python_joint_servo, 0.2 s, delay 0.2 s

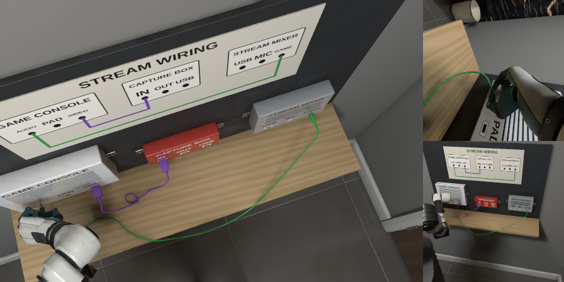R joints 32 4 77 22 -54 -81, 679 -248 968, 64 -36 -69, 49 87 0, 2, tips 19 34 106, 19 56 108, 7 46 63, -10 43 55, -22 42 50. Torso joints 434. Base. Camera 272 -418 2037, 19 -22 -96, -76 -65 0
arm.servo_j([0.561, 0.075, 1.340, 0.383, -0.951, -1.415])
arm.gripper.move(0.002)
arm.move_thumb(0.019, 0.034, 0.106)
arm.move_index(0.019, 0.056, 0.108)
arm.move_middle(0.007, 0.046, 0.063)
arm.move_ring(-0.010, 0.043, 0.055)
arm.move_little(-0.022, 0.042, 0.050)
torso.move(0.434)
base.move(0.000, 0.000, 0.000)

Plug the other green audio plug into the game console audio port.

arm.servo_j([0.569, 0.078, 1.328, 0.386, -0.946, -1.419])
arm.gripper.move(0.000)
arm.move_thumb(0.020, 0.050, 0.097)
arm.move_index(0.022, 0.041, 0.098)
arm.move_little(-0.022, 0.042, 0.051)
